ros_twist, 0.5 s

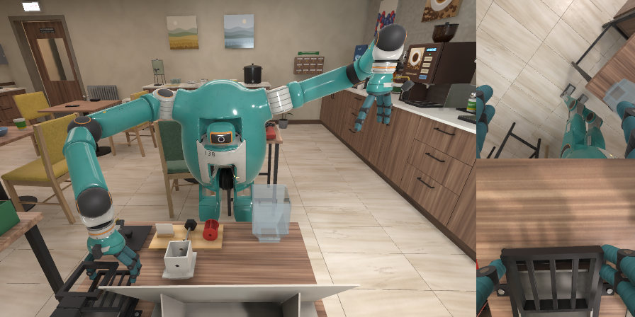R 555 -268 54, 4 -1 -100, -2 100 -1, 98, tips 0 -61 145, 12 54 147, -12 54 146. L 283 494 404, 0 0 -100, 58 -82 0, 126, tips 0 75 145, 12 -74 147, -12 -74 147. Base. Camera 999 91 601, -91 -3 -41, -2 100 -2

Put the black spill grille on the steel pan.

right_twist: {linear: {x: 0.000, y: 0.001, z: -0.003}, angular: {x: 0.00, y: 0.00, z: 0.00}}
right_gripper: {position: 0.083}
right_thumb: {thumb_x: 0.000, thumb_y: -0.003, thumb_z: -0.001}
right_index: {index_x: 0.000, index_y: 0.004, index_z: 0.000}
right_middle: {middle_x: 0.000, middle_y: 0.006, middle_z: 0.001}
left_twist: {linear: {x: 0.000, y: 0.000, z: 0.000}, angular: {x: 0.00, y: 0.00, z: 0.00}}
left_gripper: {position: 0.126}
left_thumb: {thumb_x: 0.000, thumb_y: 0.000, thumb_z: 0.000}
left_index: {index_x: 0.000, index_y: 0.000, index_z: 0.000}
left_middle: {middle_x: 0.000, middle_y: 0.000, middle_z: 0.000}
cmd_vel: {linear: {x: 0.000, y: 0.000}, angular: {z: 0.000}}
